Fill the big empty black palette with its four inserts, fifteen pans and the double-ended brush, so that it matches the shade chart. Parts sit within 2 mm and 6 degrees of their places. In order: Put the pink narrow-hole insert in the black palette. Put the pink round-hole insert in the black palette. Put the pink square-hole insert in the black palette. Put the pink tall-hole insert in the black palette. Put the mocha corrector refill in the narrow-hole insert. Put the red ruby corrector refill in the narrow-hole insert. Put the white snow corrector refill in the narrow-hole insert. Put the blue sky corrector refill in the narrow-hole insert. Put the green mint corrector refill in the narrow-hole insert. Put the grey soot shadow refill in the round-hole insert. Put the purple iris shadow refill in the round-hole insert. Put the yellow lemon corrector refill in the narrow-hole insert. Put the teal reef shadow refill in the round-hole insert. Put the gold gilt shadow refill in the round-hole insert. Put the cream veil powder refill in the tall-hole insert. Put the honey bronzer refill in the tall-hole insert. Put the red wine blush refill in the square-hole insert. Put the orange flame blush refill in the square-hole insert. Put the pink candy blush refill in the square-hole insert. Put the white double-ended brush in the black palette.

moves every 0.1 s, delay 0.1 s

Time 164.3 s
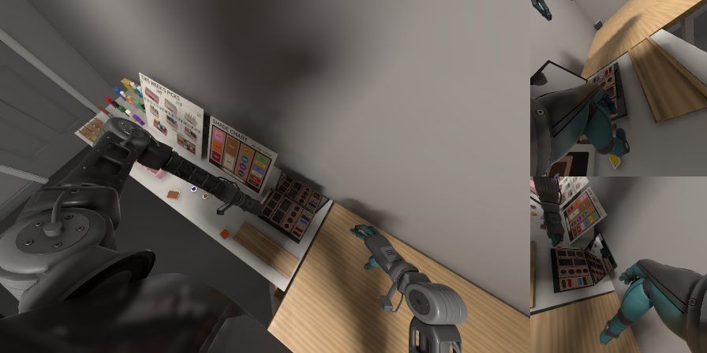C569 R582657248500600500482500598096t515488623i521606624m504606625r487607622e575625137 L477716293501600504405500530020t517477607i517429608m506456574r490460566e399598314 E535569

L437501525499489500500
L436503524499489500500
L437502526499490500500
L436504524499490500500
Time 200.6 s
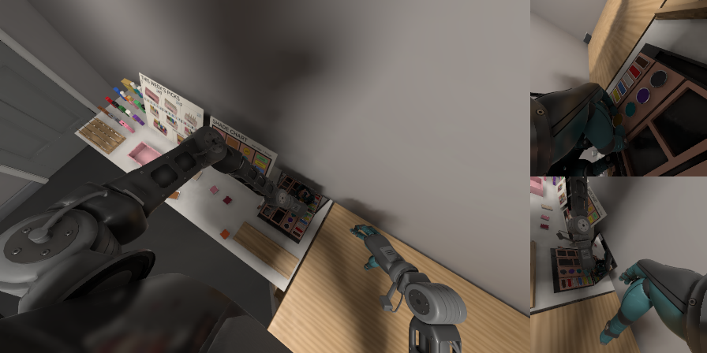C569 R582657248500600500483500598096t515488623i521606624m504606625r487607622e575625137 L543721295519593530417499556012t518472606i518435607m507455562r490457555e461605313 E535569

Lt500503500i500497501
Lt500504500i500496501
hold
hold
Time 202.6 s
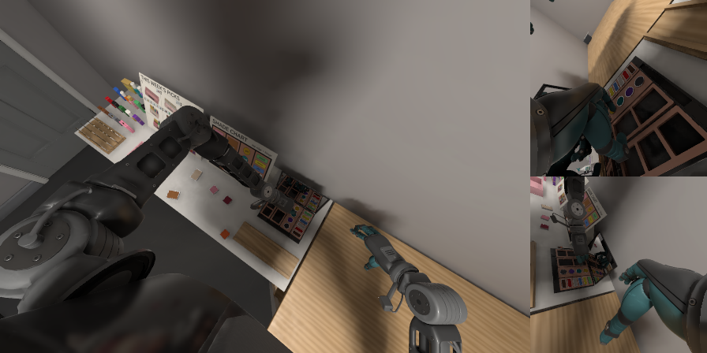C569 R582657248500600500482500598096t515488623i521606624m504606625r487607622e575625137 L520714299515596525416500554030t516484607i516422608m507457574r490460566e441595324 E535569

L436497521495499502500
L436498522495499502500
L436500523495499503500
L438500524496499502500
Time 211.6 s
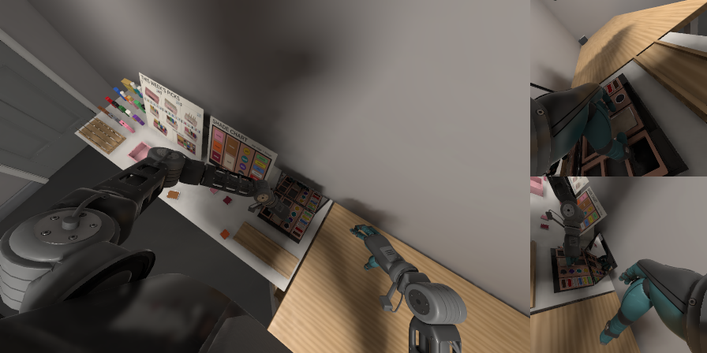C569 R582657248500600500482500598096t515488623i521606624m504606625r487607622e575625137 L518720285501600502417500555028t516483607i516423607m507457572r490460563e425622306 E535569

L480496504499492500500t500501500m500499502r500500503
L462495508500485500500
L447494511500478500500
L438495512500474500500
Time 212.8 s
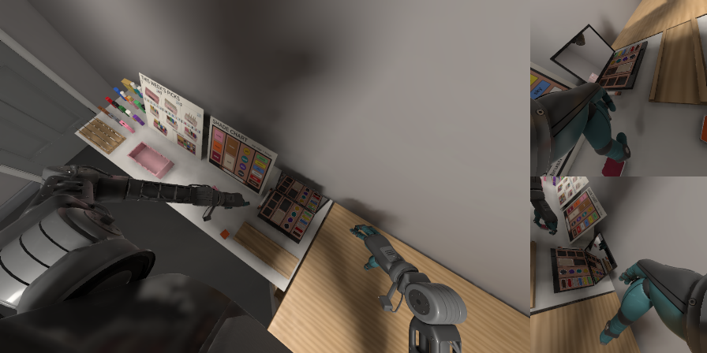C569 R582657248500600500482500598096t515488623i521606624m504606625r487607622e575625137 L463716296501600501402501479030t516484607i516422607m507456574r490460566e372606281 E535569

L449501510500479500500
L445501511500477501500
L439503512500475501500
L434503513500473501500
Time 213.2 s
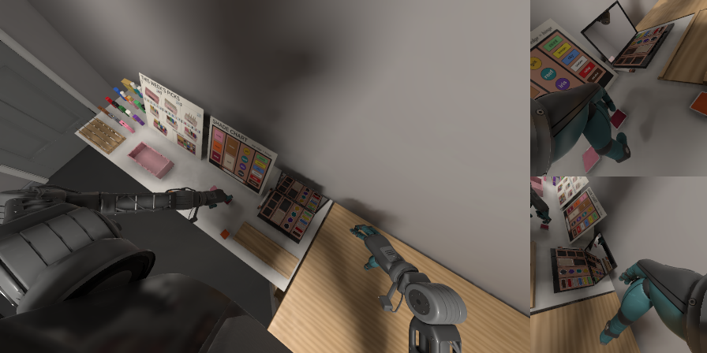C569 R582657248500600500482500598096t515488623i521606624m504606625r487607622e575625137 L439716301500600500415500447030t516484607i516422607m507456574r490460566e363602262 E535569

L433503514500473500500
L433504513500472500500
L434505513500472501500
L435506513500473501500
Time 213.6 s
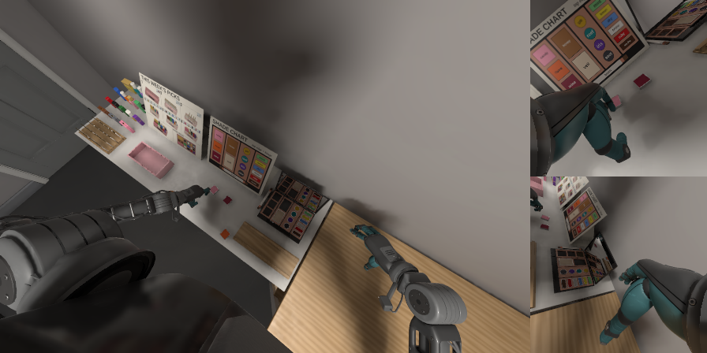C569 R582657248500600500482500598096t515488623i521606624m504606625r487607622e575625137 L412717307500600500441500419030t516484607i516422607m507456574r490460566e360600244 E535569

L436506514501473501500
L442507512501475500500
L451508509500479500500
L464507508500484500500
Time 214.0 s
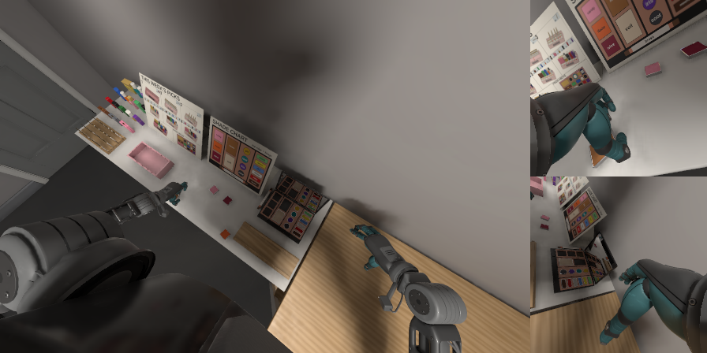C569 R582657247500600500482500598096t515488623i521606624m504606625r487607622e575625137 L389720311500600500471500404030t516484607i516422607m507456574r490460566e362601235 E535569

L475505507500489501500
L487504502500494501500
hold
hold
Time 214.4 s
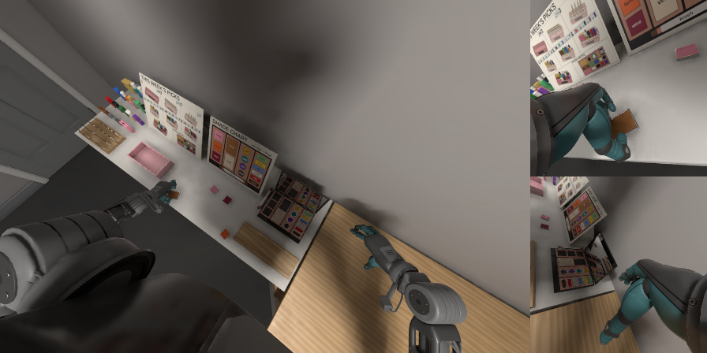C569 R582657248500600500482500598096t515488623i521606624m504606625r487607622e575625137 L382721313500600500481500402030t516484607i516422607m507456574r490460566e363603234 E535569

L500500500500500500500
hold
L500502500
L501506498
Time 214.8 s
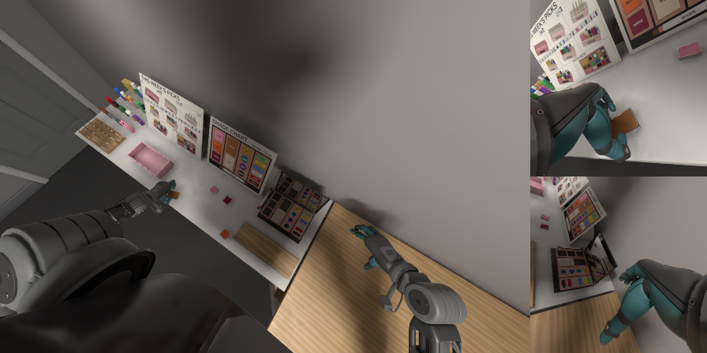C569 R582657248500600500482500598096t515488623i521606624m504606625r487607622e575625137 L382721313500600500481500402030t516484607i516422607m507456574r490460566e363603234 E535569

L501508498500501500500
L501507498
L500504500t501495499i501505500
hold
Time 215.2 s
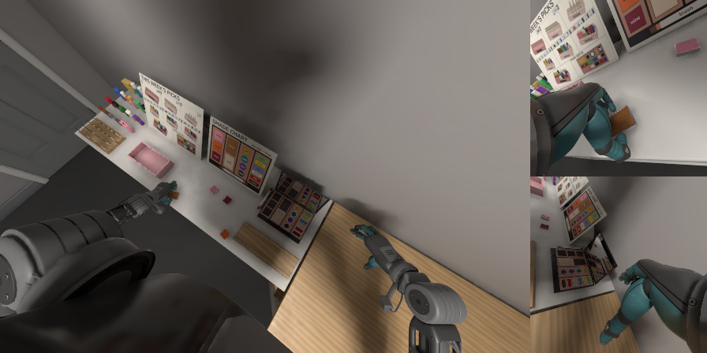C569 R582657248500600500482500598096t515488623i521606624m504606625r487607622e575625137 L382724312500600500480500402027t516482606i517425607m507456574r490460566e364605235 E535569

L500501500i500505500
Lt499500500i499500500
Lt500499500i500502499r500500499
Lt500496500i501504499m500500497r500500497
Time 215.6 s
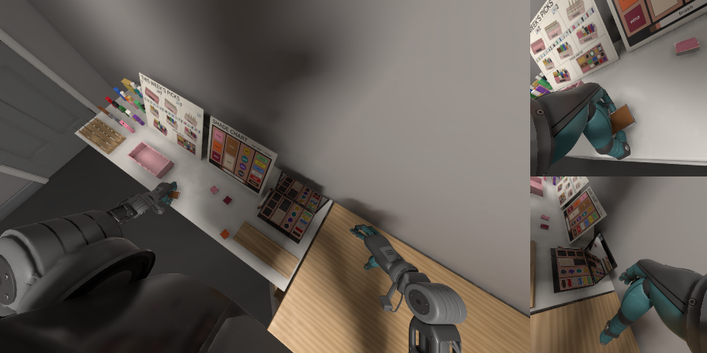C569 R582657248500600500482500598096t515488623i521606624m504606625r487607622e575625137 L382724312500600500480500402025t516481606i516426607m507456574r490459566e364605235 E535569

L500498500t501494499i501506498
L500492500t500495499m500500497r500500497
L505488500500502500500t501494499i501506499m500500497r500500497
L517489498500507500500m500500497
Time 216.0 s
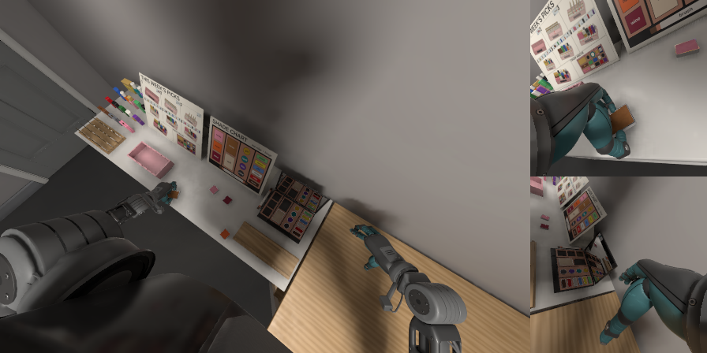C569 R582657248500600500482500598096t515488623i521606624m504606625r487607622e575625137 L382722312500600500480500402023t516480606i517427607m507456570r490459562e363603234 E535569

L535490498501513501500m500500497r500500497
L552491496501520501500t500494498m500500497r500499497
L562491495501524502500
L566491495501526501500m500500497r500499497
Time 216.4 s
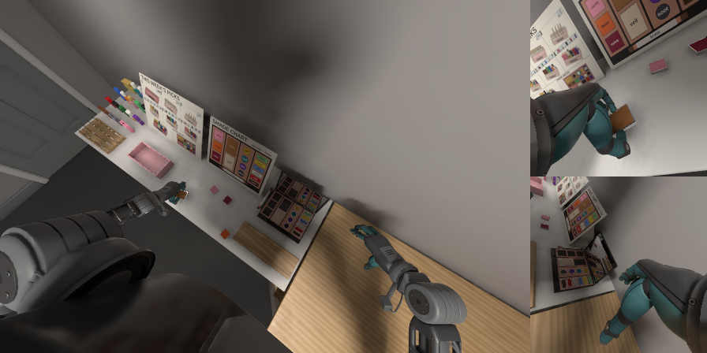C569 R582657248500600500483500598096t515488623i521606624m504606625r487607622e575625137 L400718311498600501457500410023t517480606i517427608m507456566r490459559e362602237 E535569

L567492494500526501500e496498535
L567493494500526501500m500500497r500499498e498500543
L567493495501526502500e502503548
L568494494501526501500
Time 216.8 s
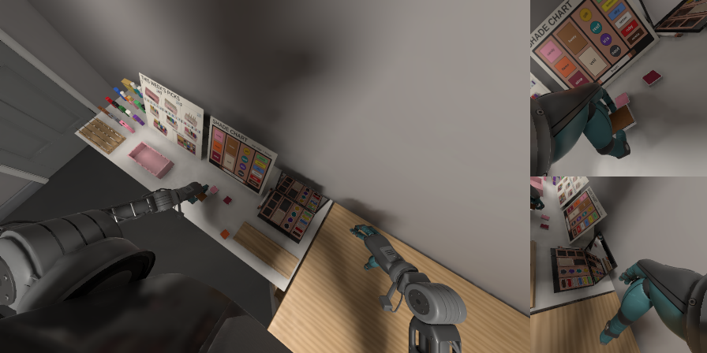C569 R582657248500600500482500598096t515488623i521606624m504606625r487607622e575625137 L430715308496600504425499434023t517480606i517427608m507456563r490457556e361602252 E535569

L568495494500526501500
L567496494500525501500
L566496494500525502500e524516547
L566497494500526502500e529523535
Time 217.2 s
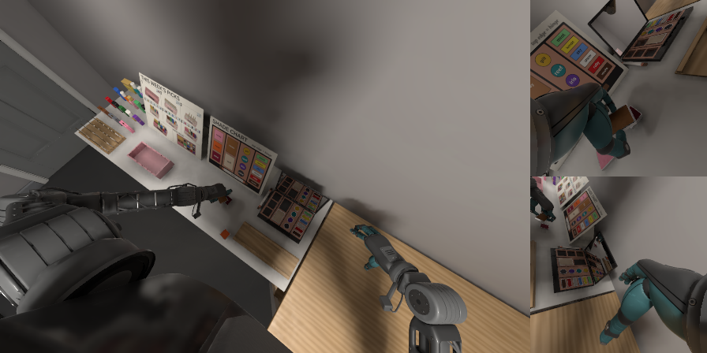C569 R582657248500600500482500598096t515488623i521606624m504606625r487607622e575625137 L457713306495600506407497464023t517479606i517427608m507456563r490457556e368607273 E535569

L567498494500526501500e534526532
L568498494500526501500e540525534
L568499494500526501500
L568499494501526501500
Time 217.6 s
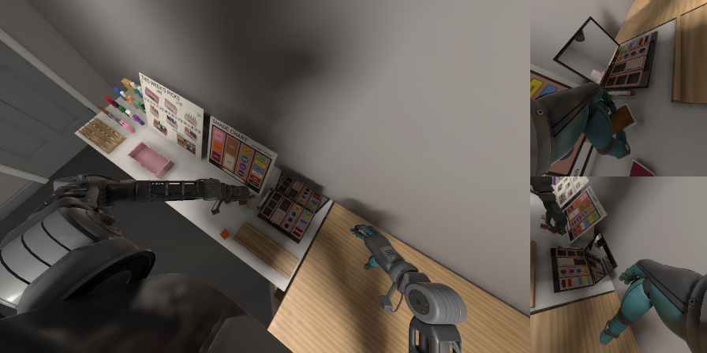C569 R582657248500600500483500598096t515488623i521606624m504606625r487607622e575625137 L484713304495600508400495499023t517479606i517427608m507456563r490457556e384617286 E535569

L567501494501526501500
L567502494501526502500
L565504495500525502500
L560505495500523501500
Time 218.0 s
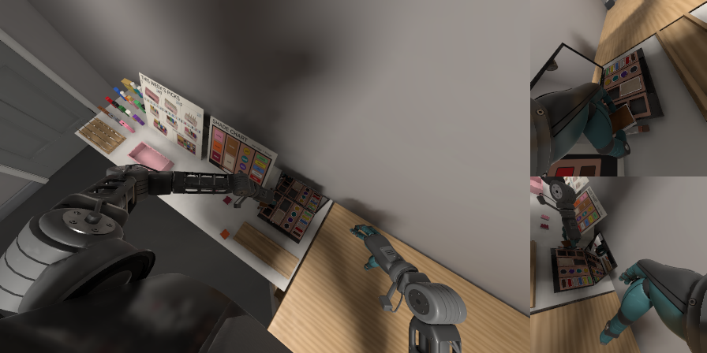C569 R582657248500600500483500598096t515488623i521606624m504606625r487607622e575625137 L510715301496599511406492533023t517479606i517427608m507456563r490457556e407626296 E535569

L551506495500520501500
L541507496501517501500
L532507497501513500500
L521506498500508500500
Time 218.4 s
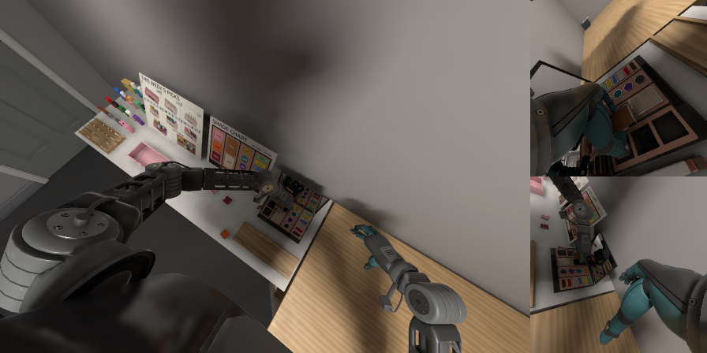C569 R582657248500600500483500598096t515488623i521606624m504606625r487607622e575625137 L526718300497599512415491553023t517479606i517427608m507456563r490457556e427629298 E535569

L512504499500505500500
L505502500
L501501500
hold
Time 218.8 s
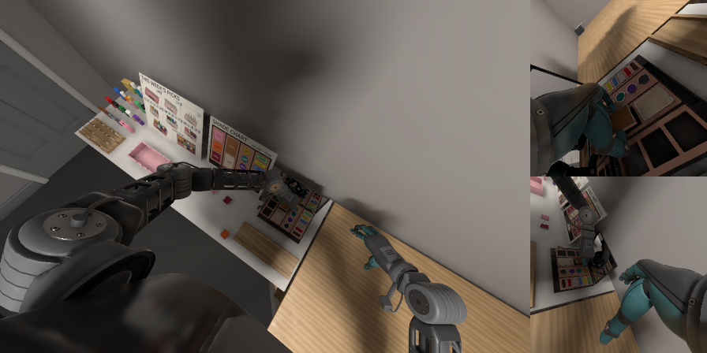C569 R582657248500600500482500598096t515488623i521606624m504606625r487607622e575625137 L528719300498599512417491555023t517479606i517427608m507456563r490457556e431629298 E535569

hold
L499504500498500501500
L499507500497500502500
L499508501497500502500
L500505500
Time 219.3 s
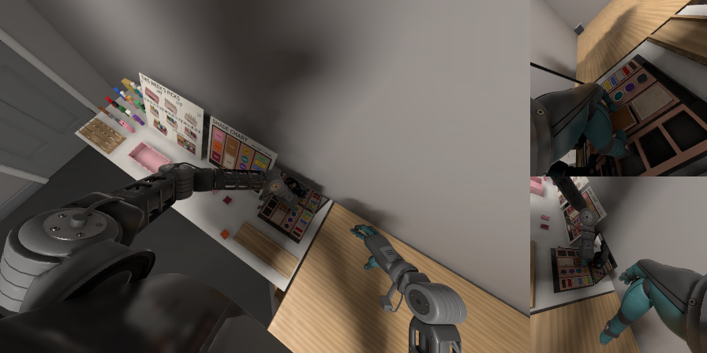C569 R582657248500600500483500598096t515488623i521606624m504606625r487607622e575625137 L527721300496599509417491556023t517479606i517427608m507456563r490457556e433630297 E535569

L501503500
L502501498499501499500
L502501499497501495500
L500502500496500493500
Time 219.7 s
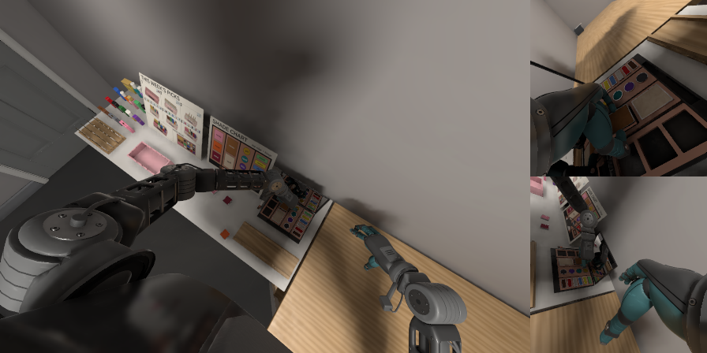C569 R582657248500600500482500598096t515488623i521606624m504606625r487607622e575625137 L528722299499600506418496556023t516479606i517427608m507456563r490457556e434630297 E535569

L498502499497500495500
L497501498498500498500
L498502498498500501500
L499502500497500502500t500496499i500505498m500499500
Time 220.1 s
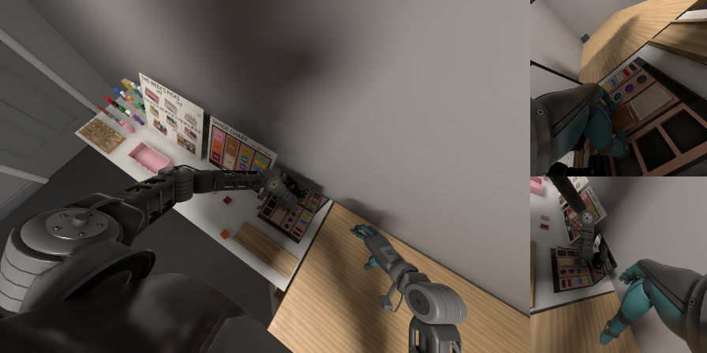C569 R582657248500600500482500598096t515488623i521606624m504606625r487607622e575625137 L527722299502600503417500556023t516480606i517427607m507456563r490457556e432631296 E535569

Lt500499500i500502500
L500501500499500501500t500501500i500499501m500501500
Lt499503500i500497501m500501500
Lt499504500i500496500
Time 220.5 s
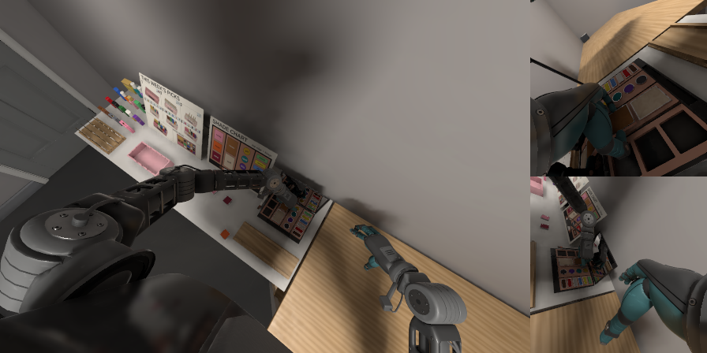C569 R582657248500600500482500598096t515488623i521606624m504606625r487607622e575625137 L527722299501600501417500556025t516481607i517426607m507456563r490457556e433631296 E535569

hold
hold
L499496500
L499492500i500499501
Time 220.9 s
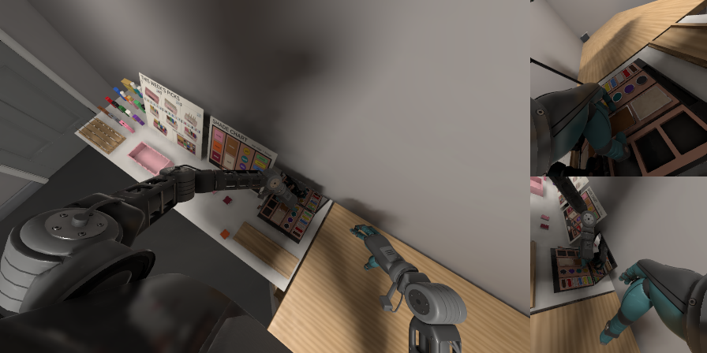C569 R582657248500600500482500598096t515488623i521606624m504606625r487607622e575625137 L527722298500600501417500556029t515483607i517423607m507456563r490457556e433631296 E535569

L499492501t501500500m500500503r500501502
Lm500500506r500501505
Li499501500m500500508r500503506
Lr500502506
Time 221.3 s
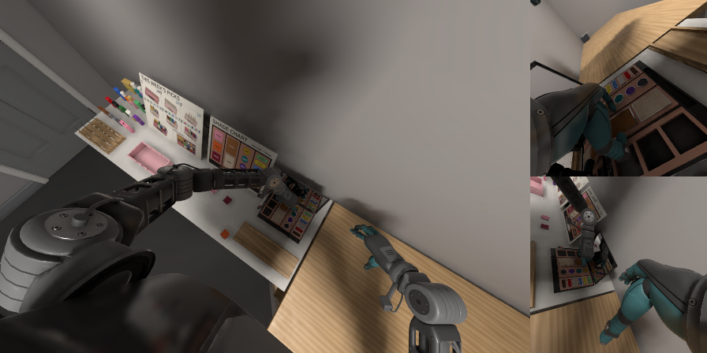C569 R582657248500600500482500598096t515488623i521606624m504606625r487607622e575625137 L527720299500600501417500556029t516483607i517423608m507457569r490459560e432630297 E535569

Lm500500505r500501505
L493498500t500499500m499500504r500500504
L480494502500501500500
L461492504m500500501
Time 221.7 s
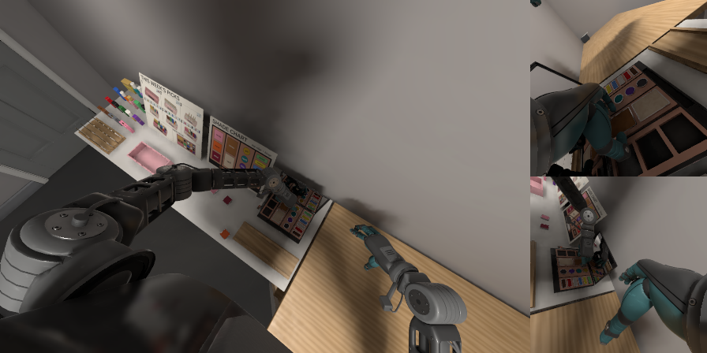C569 R582657248500600500482500598096t515488623i521606624m504606625r487607622e575625137 L524719299501600501418500557028t516483607i516423608m506457574r490460566e428630297 E535569

L445492505499502500500
L435495505499503500500
L433497506499503500500
L433499506500503500500
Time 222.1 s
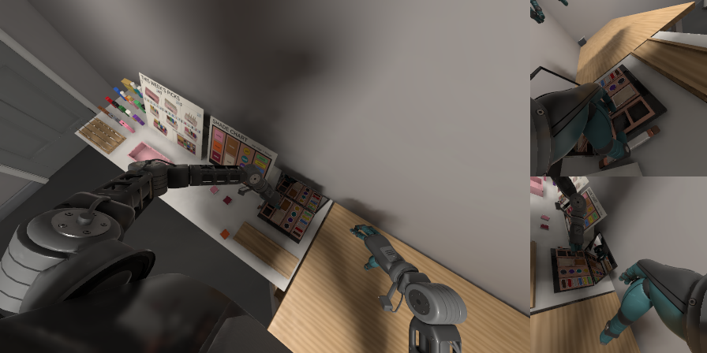C569 R582657248500600500482500598096t515488623i521606624m504606625r487607622e575625137 L500716301501600501420500559028t516482607i516423608m506457574r490460566e408624298 E535569

L433502506
L432504506499502501500e460475498
L433506506499503501500e465475497
L437508506e471478496
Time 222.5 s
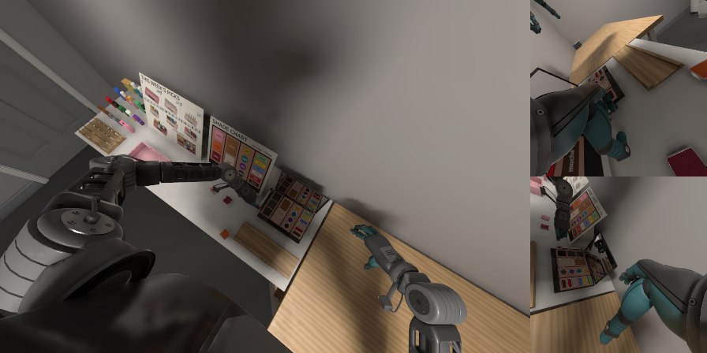C569 R582657248500600500482500598096t515488623i521606624m504606625r487607622e575625137 L474717304500600501422500562028t516482607i516423608m506457574r490460566e391614297 E535569

L445510504499502500500
L458510504
L471508503500501500500
L483506502500501500500
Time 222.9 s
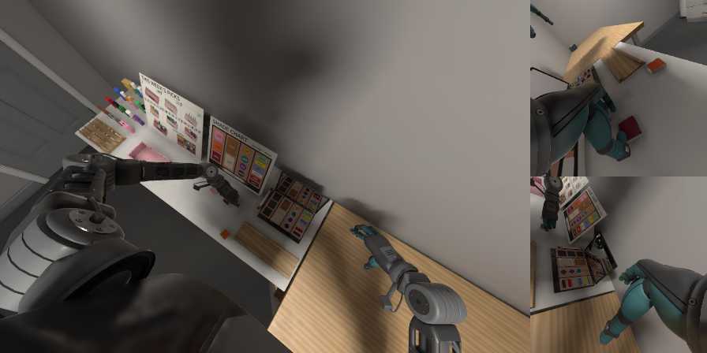C569 R582657248500600500483500598096t515488623i521606624m504606625r487607622e575625137 L455721305500600500423500564028t516482607i516423608m506457574r490460566e384609295 E535569

hold
hold
hold
hold
L500504500
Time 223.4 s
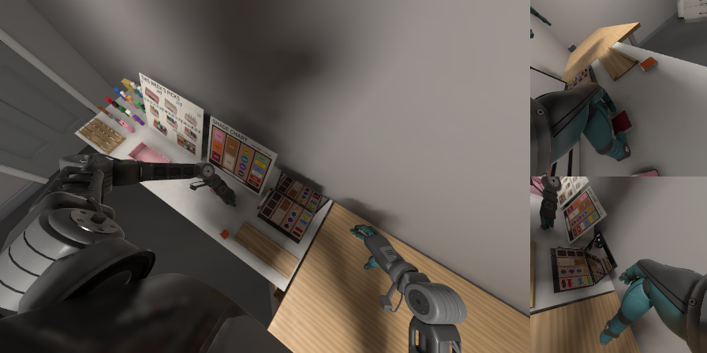C569 R582657248500600500482500598096t515488623i521606624m504606625r487607622e575625137 L454721305500600500423500564028t516482607i516423608m506457574r490460566e383609295 E535569

L500508500
L500508500
L500505500t501495500i501505500
L500503501
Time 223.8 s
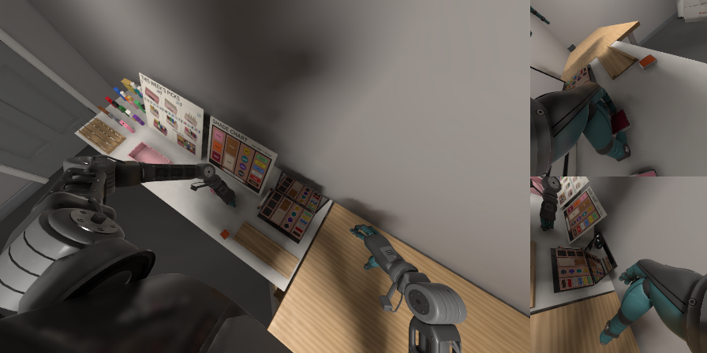C569 R582657248500600500483500598096t515488623i521606624m504606625r487607622e575625137 L454724305500600500423500564027t516482607i516423608m506457574r490460566e385611294 E535569

Li501505500
Lt500498500i500505500
Lt499502499i500502499
Lt499499499i500503499m500500498r500499498
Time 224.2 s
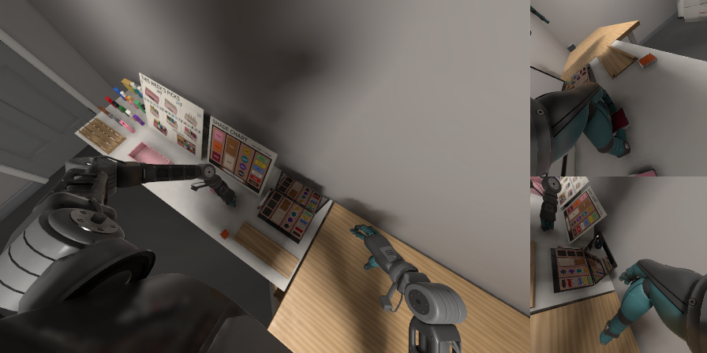C569 R582657248500600500482500598096t515488623i521606624m504606625r487607622e575625137 L454724305500600500423500564022t517480606i517429608m506457574r490460566e385611294 E535569

Lt500496499i501505498m500500497r500500497
Lt501494499m500500497
L500499499t501493498i501507498m500500497r500500497
L500494499m500500497r500500497
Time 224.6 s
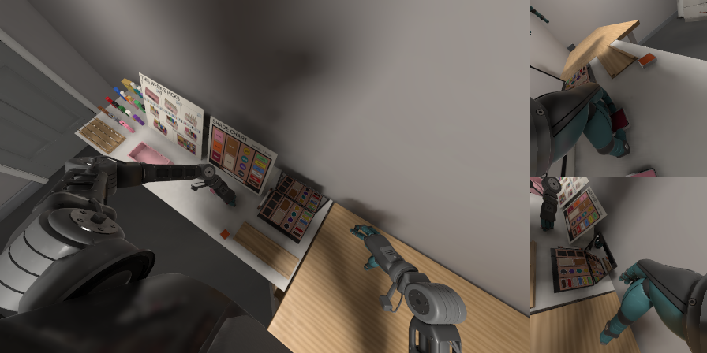C569 R582657248500600500482500598096t515488623i521606624m504606625r487607622e575625137 L454724305500600500423500564020t517478606i517430607m506457571r490460563e385611294 E535569

L502488499m500500497
L513485497501500501500t500494499m500500497r500500497
L527485493502499501500m500500497
L545487487504497500500
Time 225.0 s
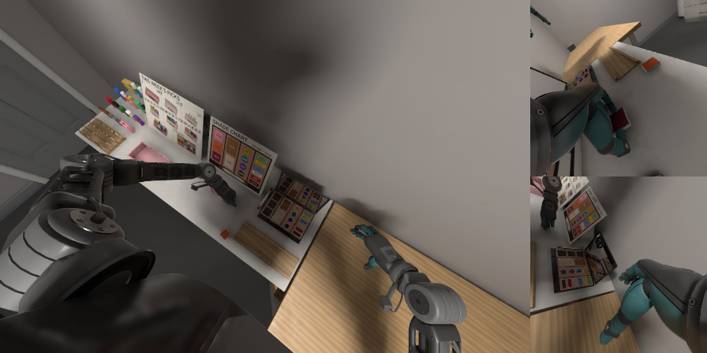C569 R582657248500600500483500598096t515488623i521606624m504606625r487607622e575625137 L459719304499600501423499564020t517478606i517429607m506456567r490460559e384609295 E535569

L556489483505496500500m500500497r500499498
L564492482505496500500
L565495482505496500500
L560499483505496500500m500499498r500499499
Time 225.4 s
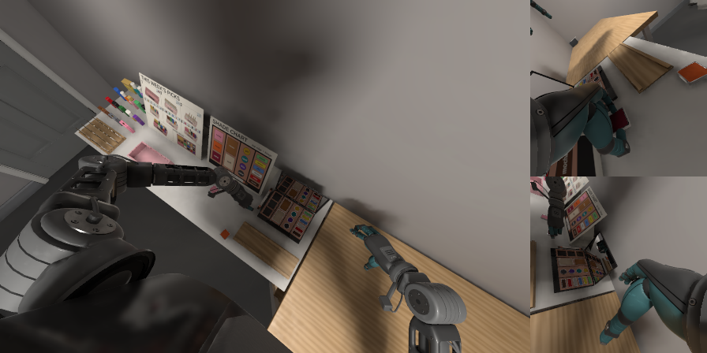C569 R582657248500600500483500598096t515488623i521606624m504606625r487607622e575625137 L482716298499600508420494559020t517478607i517430607m507456564r490459557e393616296 E535569

L553502485505497500500
L543505488504497500500
L534506491503498500500m500499500r500499499
L523507494
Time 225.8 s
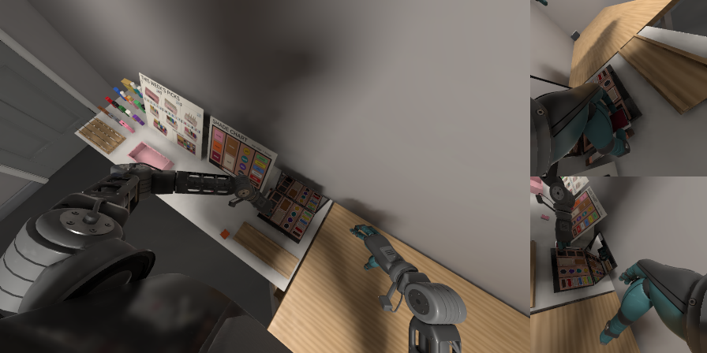C569 R582657248500600500483500598096t515488623i521606624m504606625r487607622e575625137 L502718292498599514417491556021t517478607i517430607m506455563r490458556e405626294 E535569

L515506496501499499500
hold
L501501499
hold
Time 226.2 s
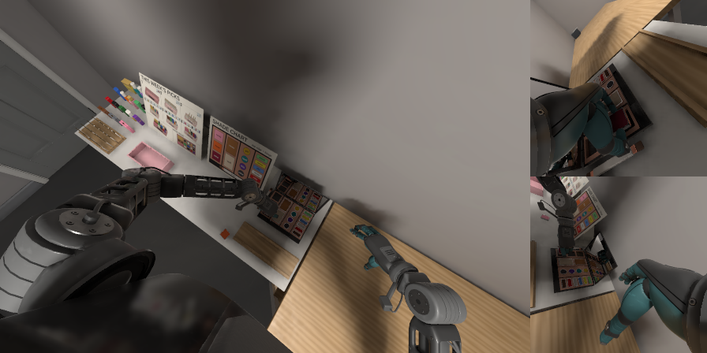C569 R582657248500600500482500598096t515488623i521606624m504606625r487607622e575625137 L504719292499599514417491555021t517478607i517430607m506455563r490457556e408628293 E535569

L500500500
hold
L500502500
L500504499500500501500
L500506499
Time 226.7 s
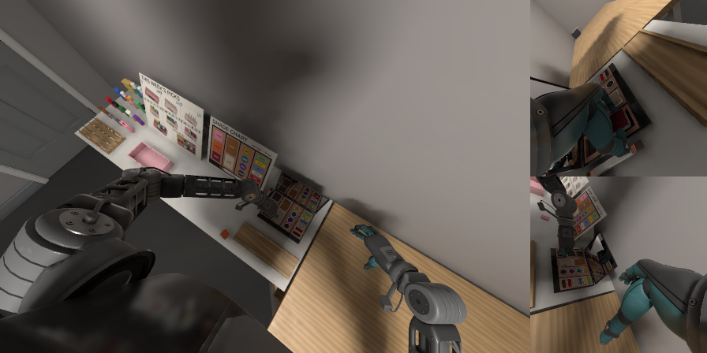C569 R582657248500600500483500598096t515488623i521606624m504606625r487607622e575625137 L504720291498599514417491555021t517478607i517430607m506455563r490457556e408628293 E535569

L500505500500499501500
L501503500
L502501499500500500500
L502501498498501497500
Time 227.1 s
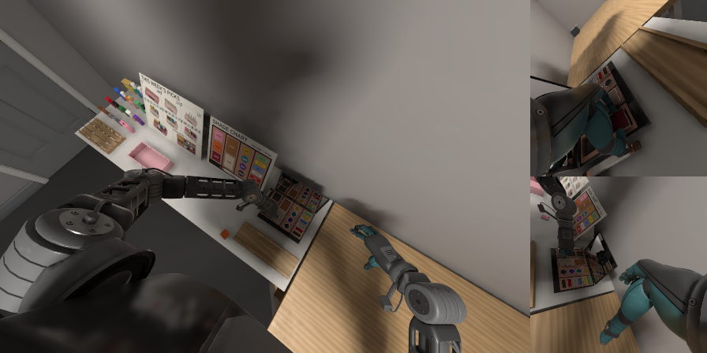C569 R582657248500600500483500598096t515488623i521606624m504606625r487607622e575625137 L505721291498599514417491555021t517478607i517430607m506455563r490457556e409629293 E535569

L500502499496501494500
L498502500495500493500
L497502499
L498502498498500500500
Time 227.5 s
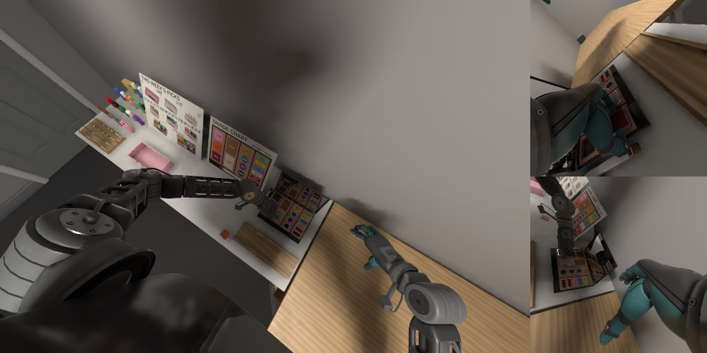C569 R582657248500600500482500598096t515488623i521606624m504606625r487607622e575625137 L505722291505599509417500555021t517478607i517430607m506455563r490457556e408628293 E535569

L499502499496500503500
L500503500496500503500t500497499i500503499
L499502500497500502500t500499500i500500501
Lt500502500i500498500
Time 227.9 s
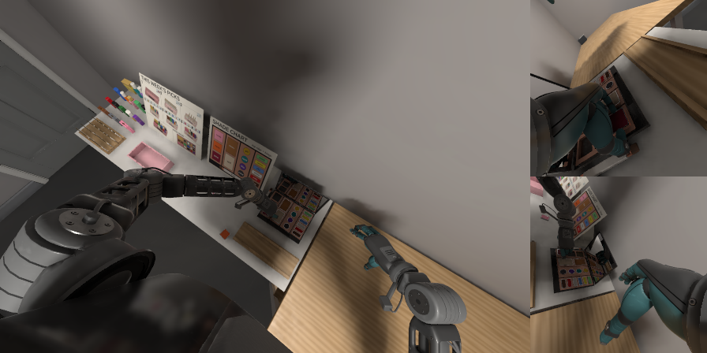C569 R582657248500600500482500598096t515488623i521606624m504606625r487607622e575625137 L504722291503600505417500555021t517478606i517429607m506455563r490457556e409628293 E535569

Lt499504500i499497500
L500502499
hold
L500499500i499498501
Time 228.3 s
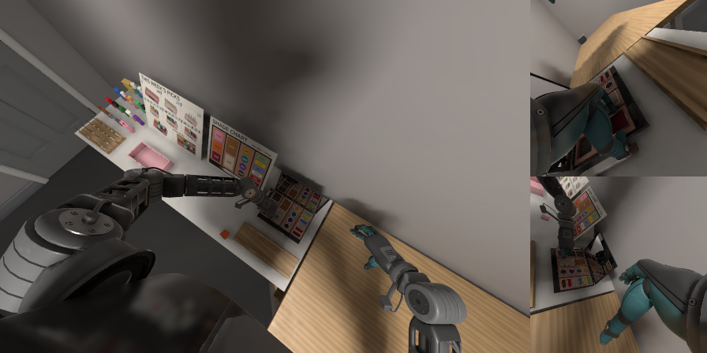C569 R582657248500600500482500598096t515488623i521606624m504606625r487607622e575625137 L504722290502600504417500555025t516481606i517427607m506455563r490457556e409628293 E535569

L499494500
L500492500i500498501e497495506
L500494500m500501503r500501503
Lm500502507r500502506
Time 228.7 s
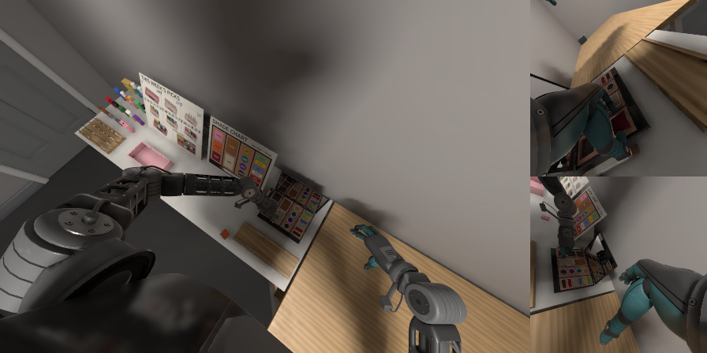C569 R582657248500600500482500598096t515488623i521606624m504606625r487607622e575625137 L504720291502600505417499555027t516482606i517425608m506455564r490458557e408627295 E535569

Lm500502507r500503507
Lm500501507r500501506
L499499499t500501500i499499500m500500505r500500504
L489494494500502500500
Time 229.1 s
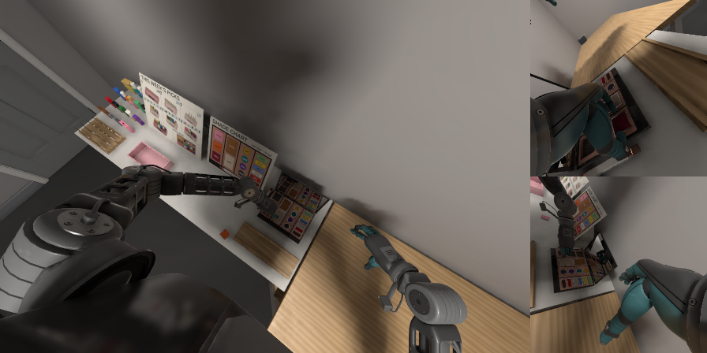C569 R582657248500600500482500598096t515488623i521606624m504606625r487607622e575625137 L504720290502600504417499555026t516482606i516425608m506457572r490460564e408627295 E535569

L476490488500503500500i500499500r500500502
L459489480499505501500
L449490473498506501500
L442493469498507501500
